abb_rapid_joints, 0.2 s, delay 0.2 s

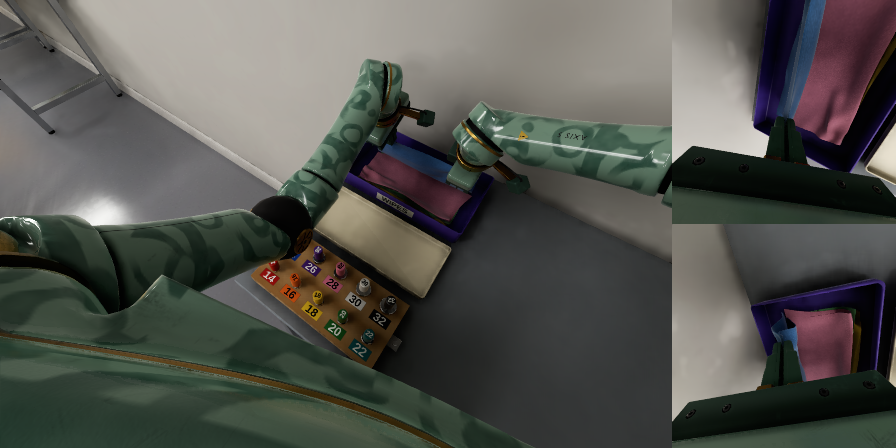R joints 93 10 -114 74 -139 74 -19, 609 -73 106, 47 -12 -87, -85 21 -49, 2. L joints 47 -11 -4 66 148 95 56, 656 113 103, 46 -11 -88, -85 22 -48, 2. Torso joints 358. Base. Camera 122 27 579, 48 20 -86, 39 -92 0
T_ROB_R: MoveAbsJ [92.6,10.1,-114.1,73.9,-139.2,74.1,-18.7], vmax, fine, tool0;
T_ROB_R: g_MoveTo 2.2;
T_ROB_L: MoveAbsJ [47.0,-10.7,-4.3,66.2,148.4,95.4,55.8], vmax, fine, tool0;
T_ROB_L: g_MoveTo 2.1;
Set_torso [357.7];
Set_base [0.0,0.0,0.0];

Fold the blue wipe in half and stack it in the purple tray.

T_ROB_R: MoveAbsJ [91.4,10.2,-113.6,75.2,-137.0,74.9,-19.3], vmax, fine, tool0;
T_ROB_R: g_MoveTo 0.6;
T_ROB_L: MoveAbsJ [45.0,-9.8,-5.3,68.3,146.8,100.7,53.9], vmax, fine, tool0;
T_ROB_L: g_MoveTo 0.0;
